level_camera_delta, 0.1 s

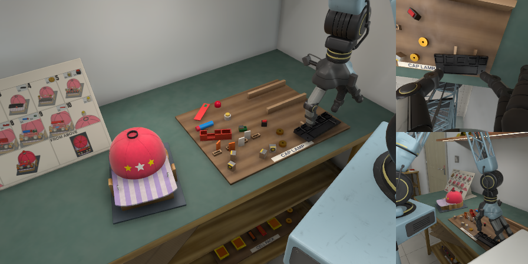R 343 575 750, -1 100 -1, 83 1 56, 85, tips 0 -55 176, 30 125 157, 0 53 178, -30 124 158. Camera 656, -4 64 77, 100 6 0

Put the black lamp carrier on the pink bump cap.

R501505500500500500501t500500500i500499500m500500500r500501499
